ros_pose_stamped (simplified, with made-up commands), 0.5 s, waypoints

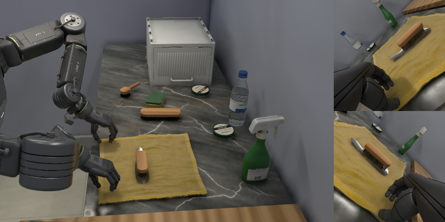R 415 -107 794, 7 0 -100, 100 -3 7, 25, tips 13 21 105, 18 58 105, 3 58 105, -11 58 103, -23 60 92. L 416 113 794, 7 -1 -100, -100 3 -7, 24, tips 13 -21 104, 17 -58 105, 3 -58 105, -10 -59 103, -23 -61 92. Base. Camera 456 -920 1530, 14 84 -52, 99 -15 2
right_pose: {position: {x: 0.4149, y: -0.1069, z: 0.7939}, orientation: {x: 0.717, y: 0.696, z: 0.025, w: 0.024}}
right_gripper: {position: 0.0250}
right_thumb: {thumb_x: 0.0128, thumb_y: 0.0206, thumb_z: 0.1047}
right_index: {index_x: 0.0176, index_y: 0.0582, index_z: 0.1050}
right_middle: {middle_x: 0.0032, middle_y: 0.0582, middle_z: 0.1055}
right_ring: {ring_x: -0.0107, ring_y: 0.0582, ring_z: 0.1026}
right_little: {little_x: -0.0235, little_y: 0.0602, little_z: 0.0917}
left_pose: {position: {x: 0.4157, y: 0.1127, z: 0.7945}, orientation: {x: -0.696, y: 0.717, z: -0.027, w: 0.023}}
left_gripper: {position: 0.0240}
left_thumb: {thumb_x: 0.0130, thumb_y: -0.0214, thumb_z: 0.1038}
left_index: {index_x: 0.0172, index_y: -0.0578, index_z: 0.1051}
left_middle: {middle_x: 0.0035, middle_y: -0.0582, middle_z: 0.1050}
left_ring: {ring_x: -0.0101, ring_y: -0.0587, ring_z: 0.1026}
left_little: {little_x: -0.0229, little_y: -0.0605, little_z: 0.0918}
base: {forward: 0.0000, left: 0.0000, turn_left: 0.000}

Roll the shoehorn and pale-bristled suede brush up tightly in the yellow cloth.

right_pose: {position: {x: 0.4173, y: -0.1075, z: 0.7727}, orientation: {x: 0.716, y: 0.697, z: 0.024, w: 0.023}}
right_gripper: {position: 0.0156}
right_thumb: {thumb_x: 0.0126, thumb_y: 0.0268, thumb_z: 0.1046}
right_index: {index_x: 0.0176, index_y: 0.0542, index_z: 0.1050}
right_middle: {middle_x: 0.0032, middle_y: 0.0522, middle_z: 0.1055}
right_ring: {ring_x: -0.0107, ring_y: 0.0522, ring_z: 0.1026}
right_little: {little_x: -0.0235, little_y: 0.0552, little_z: 0.0917}
left_pose: {position: {x: 0.4166, y: 0.1131, z: 0.7723}, orientation: {x: -0.696, y: 0.718, z: -0.027, w: 0.023}}
left_gripper: {position: 0.0188}
left_thumb: {thumb_x: 0.0129, thumb_y: -0.0242, thumb_z: 0.1038}
left_index: {index_x: 0.0172, index_y: -0.0539, index_z: 0.1051}
left_middle: {middle_x: 0.0035, middle_y: -0.0542, middle_z: 0.1050}
left_ring: {ring_x: -0.0101, ring_y: -0.0527, ring_z: 0.1026}
left_little: {little_x: -0.0229, little_y: -0.0555, little_z: 0.0918}
base: {forward: -0.0003, left: -0.0003, turn_left: 0.000}
